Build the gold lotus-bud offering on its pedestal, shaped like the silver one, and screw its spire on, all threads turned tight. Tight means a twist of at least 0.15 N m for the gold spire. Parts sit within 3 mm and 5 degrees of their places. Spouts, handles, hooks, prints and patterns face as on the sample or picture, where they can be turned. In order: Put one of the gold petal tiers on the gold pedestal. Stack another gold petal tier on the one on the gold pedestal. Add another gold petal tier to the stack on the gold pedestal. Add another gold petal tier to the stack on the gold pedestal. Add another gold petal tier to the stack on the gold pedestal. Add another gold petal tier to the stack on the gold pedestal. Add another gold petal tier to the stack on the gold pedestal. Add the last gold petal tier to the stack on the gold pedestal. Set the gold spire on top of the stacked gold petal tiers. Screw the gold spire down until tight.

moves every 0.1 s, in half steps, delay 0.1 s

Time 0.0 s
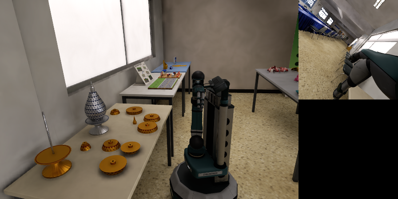C518 R564590485491588453476452416096t515488623i521606624m504606625e587619598

hold
Rm500498500
Ri498500500m500481499
Ri496500500m500456485
Ri495500500m501445462
Rm502459456
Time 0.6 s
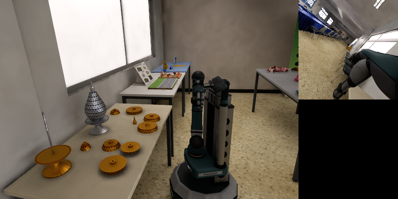C518 R564590485491588453476452416080t515488623i517606624m504561609e587619598

Ri498500500m502483469
hold
Rm500499494
Rm500500496
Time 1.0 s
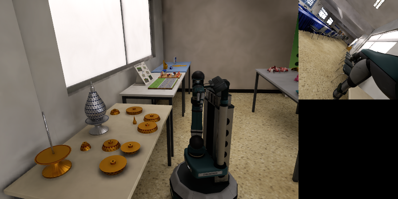C518 R564590485491588453476452416072t515488623i516605624m506544578e587619598

R500498500m500500497
R500494500e500494500
R500486500e500486500
R500480500e499478502
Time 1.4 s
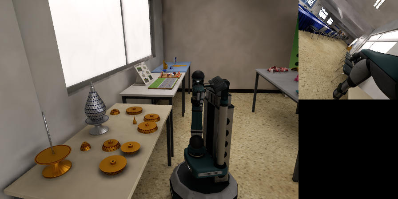C518 R564589485491588453476452416072t515488623i516605624m506544575e587618598

R500474500e499472502
R500466500e499466502
R500460500e500460500
R500456500e499458497
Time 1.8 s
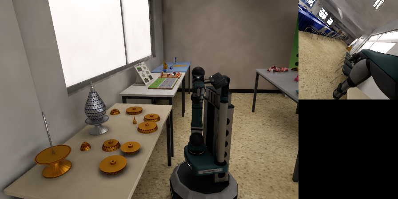C518 R564582485491588453476452416072t515488623i516605624m506544575e587611598

R500450500e499458493
R500448500e499458493
R500452500e500456496
R500458500e499458502
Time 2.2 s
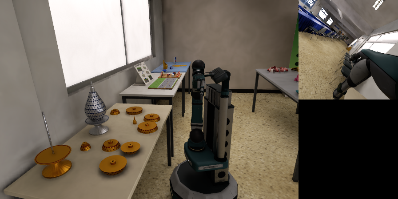C518 R564571485492588453476452415072t515488623i516605624m506544575e586601597

R500460500e501458503
R500460500e501458503
R500458500e499458502
R500456500e500458500
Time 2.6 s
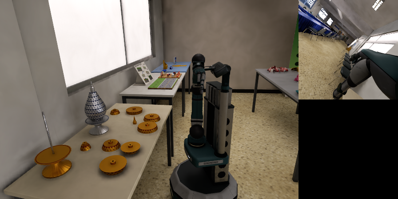C518 R564562485492588453476452416072t515488623i516605624m506544575e586592597

R500456500e501458498
R499458502e500458500
R499460502e501458503
R500458500e500458500
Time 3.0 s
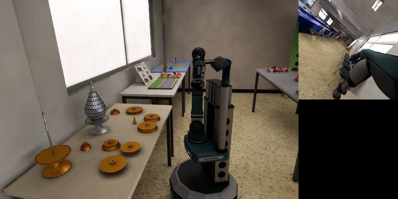C518 R564553485491588453476452416072t515488623i516605624m506544575e586584597

R500458500e500458500
R500458500e500458500
R500458500e501458503
R500456500e500456500
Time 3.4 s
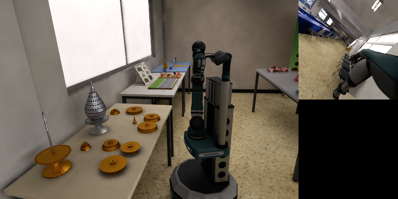C518 R564544485491588453476452416072t515488623i516605624m506544575e586575597

R500456500e500456500
R500458500e499458502
R500456500e500458500
R500456500e500458500
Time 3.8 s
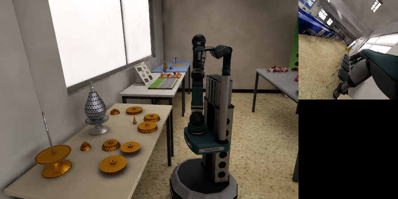C518 R564535485491588453476452416072t515488623i516605624m506544575e586565597

R500458500e501458503
R500458500e499456502
R499458502e501456503
R500456500e500456500
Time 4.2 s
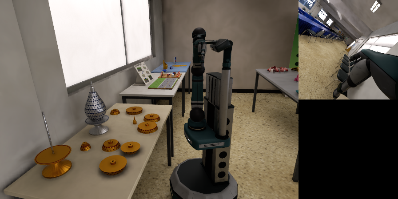C518 R564526485491588453476452415072t515488623i516605624m506544575e586556597

R500456500e500456500
R500456500e500456500
R500456500e500456500
R500456500e500456500
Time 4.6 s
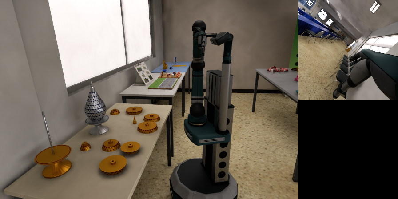C518 R564517485491588453476452416072t515488623i516605624m506544575e586547597

R500456500e500456500
R500456500e500456500
R500456500e500456500
R500456500e500456500
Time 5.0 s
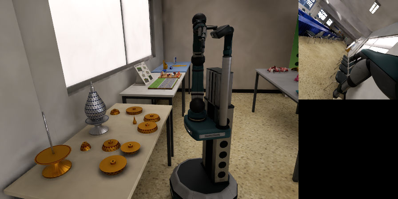C518 R564507485492588453476452415072t515488623i516605624m506544575e586537597

R500456500e500456500
R499456502e500456500
R500458500e500458500
R500460500e501458503
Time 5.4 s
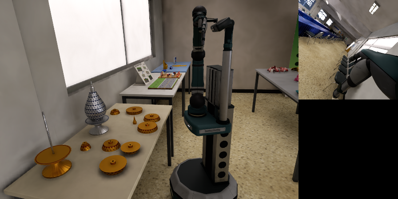C518 R564498485491588453476452415072t515488623i516605624m506544575e586528597

R500464500e501458507
R499472502e502462510
R499478502e502474505
R500486500e499486502
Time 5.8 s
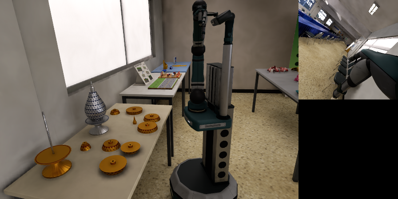C518 R563492485491588453476452416072t515488623i516605624m506544575e587521598

Re500494500
hold
hold
hold
R500498500 B500500504
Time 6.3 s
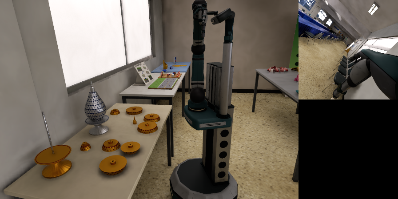C518 R564491485491588453476452416072t515488623i516605624m506544575e587520598

B500500514
B500500527
B500500539
B500500550
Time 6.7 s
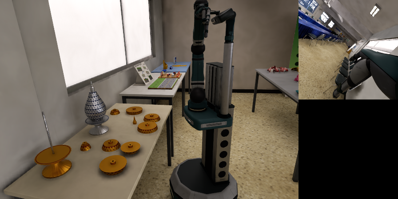C518 R570491483495588452481452414072t515488623i516605624m506544575e586520597

R502498501 B500500560
B500500568
B500500574
B500500578
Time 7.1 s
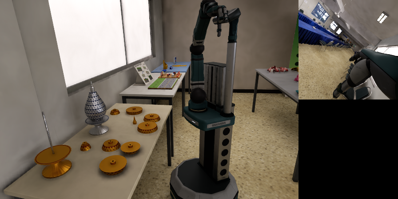C518 R590491480504588452498452412072t515488623i516605624m506544575e583520595

B500500580
R502500501 B500500579
B500500576
R500500500 B500500571
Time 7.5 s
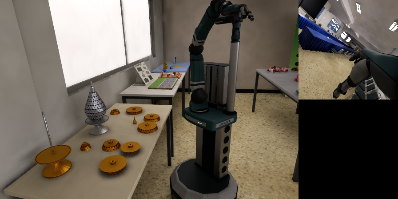C518 R614491481515588455519452414072t515488623i516605624m506544575e581520591

R500500500500500500500 B500500564
B500500555
B500500545
B500500534
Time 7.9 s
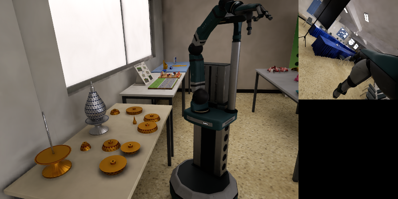C518 R631491485522588458533452418072t515488623i516605624m506544575e580520588

R498498499 B500500522
hold
R498500499
hold
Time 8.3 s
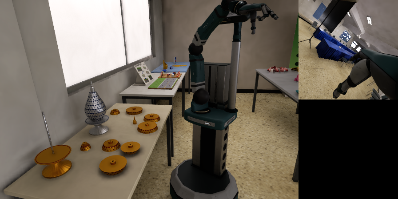C518 R635491486524588459536452420072t515488623i516605624m506544575e580520588

hold
hold
R489498495500504500500t500511501i500489501
R476496489501508498500
R457494482503516499500t500514501i500487501
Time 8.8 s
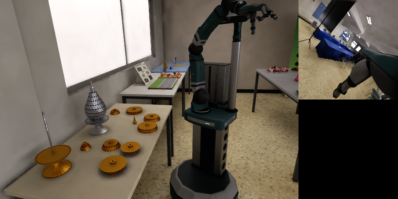C518 R633491486523588458534452419062t515494624i516598625m506544575e580520588

R439494474505522498500t500512500i500487500
R420494467505528498500t500513500i500487500
R407494463505532498500t500512500i500488500
R396498463504536495500t500510500i500495500
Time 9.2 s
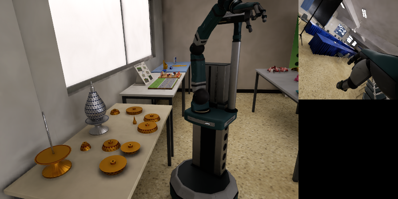C518 R620490480518589458519455413039t515509624i516582625m506544575e583519586

R393502466504536495500t500503500i500496500
R390506471506536496500t500502500
R387512472506536496500t500499500
R385520477504536495500t500505499i500493499m500500498
